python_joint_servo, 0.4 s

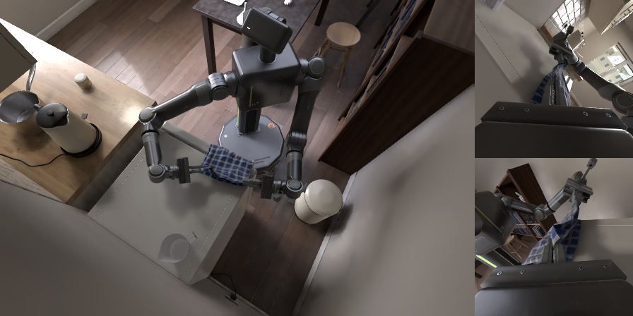R joints 4 74 91 153 -86 115, 417 -378 75, 5 98 -20, 93 -11 -34, 2. L joints 58 -18 55 80 -92 155, 524 -222 76, -42 -90 -12, -68 23 70, 3. Torso joints 545. Camera 836 -354 1103, -38 11 -92, 25 97 1
right.servo_j([0.072, 1.298, 1.595, 2.662, -1.499, 2.014])
right.gripper.move(0.002)
left.servo_j([1.017, -0.308, 0.956, 1.389, -1.610, 2.697])
left.gripper.move(0.003)
torso.move(0.545)

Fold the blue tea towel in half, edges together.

right.servo_j([-0.005, 1.370, 1.601, 2.656, -1.320, 2.134])
right.gripper.move(0.000)
left.servo_j([1.057, -0.311, 0.880, 1.320, -1.565, 2.745])
left.gripper.move(0.000)
